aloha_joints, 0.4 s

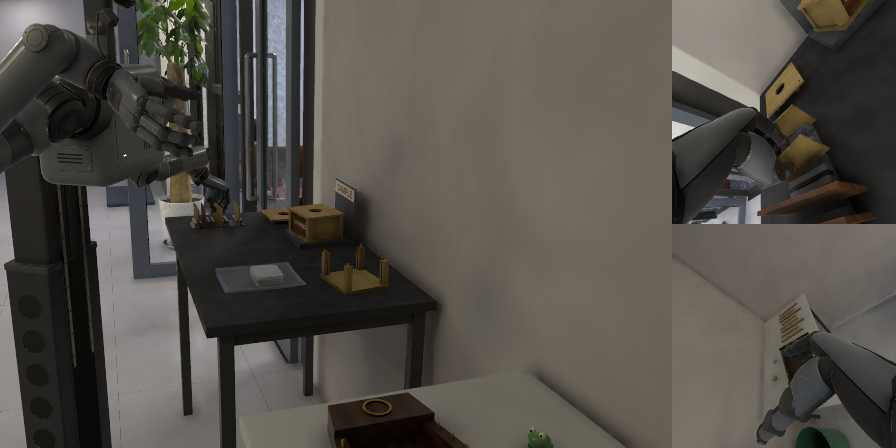R joints -29 55 68 141 -109 77 -59, 410 -372 1350, 86 44 -27, 31 -86 -40, 96, tips 17 -13 122, 29 106 123, 6 107 125, -18 107 121. L joints -27 26 72 73 52 -53 -50, 3 812 884, -12 22 -97, -78 -62 -5, 8, tips 17 -34 123, 25 -60 124, 6 -57 125, -13 -57 121. Torso joints 784. Base. Camera 818 -1359 1460, -17 95 -26, 98 18 2
[-0.479, 0.451, 1.249, 1.280, 0.904, -0.925, -0.877, 0.09, 0.017, -0.034, 0.123, 0.025, -0.060, 0.124, 0.006, -0.057, 0.125, -0.013, -0.057, 0.121, -0.499, 0.957, 1.195, 2.456, -1.895, 1.343, -1.025, 1.00, 0.017, -0.013, 0.122, 0.029, 0.106, 0.123, 0.006, 0.107, 0.125, -0.018, 0.107, 0.121, 0.784, 0.000, 0.000, 0.000]

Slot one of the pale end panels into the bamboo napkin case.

[-0.479, 0.452, 1.249, 1.279, 0.904, -0.925, -0.878, 0.02, 0.017, -0.034, 0.123, 0.025, -0.054, 0.124, 0.006, -0.053, 0.124, -0.014, -0.052, 0.121, -0.499, 0.957, 1.195, 2.457, -1.895, 1.343, -1.025, 1.00, 0.017, -0.013, 0.122, 0.029, 0.106, 0.124, 0.006, 0.107, 0.125, -0.018, 0.107, 0.121, 0.784, 0.000, 0.000, 0.000]
